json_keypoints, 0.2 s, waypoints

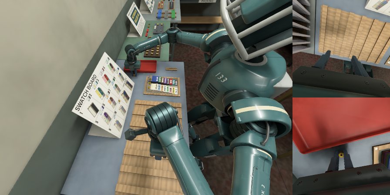R 554 -304 816, -1 0 -100, -100 1 1, 15. L 329 290 1031, -1 0 -100, -1 -100 0, 66. Base. Camera 331 442 1515, 12 -60 -79, -99 -12 -5
{"right": {"points": [554.3, -303.5, 936.1, 570.8, -303.8, 816.0, 536.3, -303.5, 816.2]}, "left": {"points": [329.8, 289.7, 1151.1, 328.6, 246.5, 1031.1, 329.5, 332.7, 1031.0]}, "base": [0.0, 0.0, 0.000]}

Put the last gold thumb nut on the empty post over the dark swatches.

{"right": {"points": [554.0, -303.6, 954.1, 563.5, -303.7, 834.1, 543.5, -303.6, 834.2]}, "left": {"points": [329.8, 289.8, 1151.1, 328.5, 246.6, 1031.1, 329.4, 332.7, 1031.1]}, "base": [0.0, -0.1, 0.000]}
